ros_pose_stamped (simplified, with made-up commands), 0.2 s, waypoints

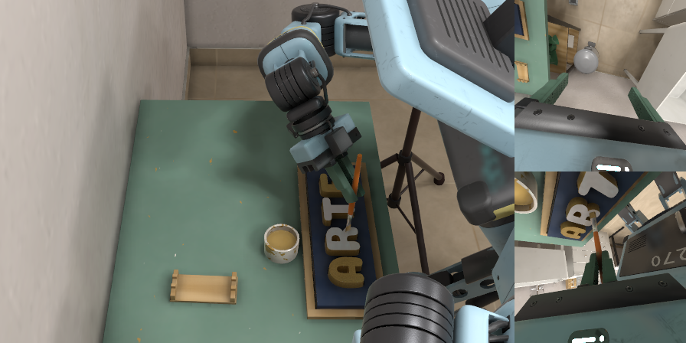R 330 -18 133, -50 52 -69, -72 -70 0, 9. L 395 478 330, 0 0 -100, 0 100 0, 110. Base. Camera 525 749 1016, -3 -68 -73, -100 2 2
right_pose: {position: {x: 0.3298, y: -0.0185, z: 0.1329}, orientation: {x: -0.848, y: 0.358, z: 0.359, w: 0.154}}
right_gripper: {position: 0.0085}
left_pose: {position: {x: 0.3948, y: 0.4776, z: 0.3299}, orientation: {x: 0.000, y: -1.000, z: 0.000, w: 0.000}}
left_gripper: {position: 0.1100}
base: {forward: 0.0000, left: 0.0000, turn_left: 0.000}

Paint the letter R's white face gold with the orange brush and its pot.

right_pose: {position: {x: 0.3285, y: -0.0200, z: 0.1319}, orientation: {x: -0.848, y: 0.358, z: 0.361, w: 0.151}}
right_gripper: {position: 0.0000}
left_pose: {position: {x: 0.3949, y: 0.4775, z: 0.3299}, orientation: {x: 0.000, y: -1.000, z: 0.000, w: 0.000}}
base: {forward: -0.0002, left: 0.0002, turn_left: 0.000}
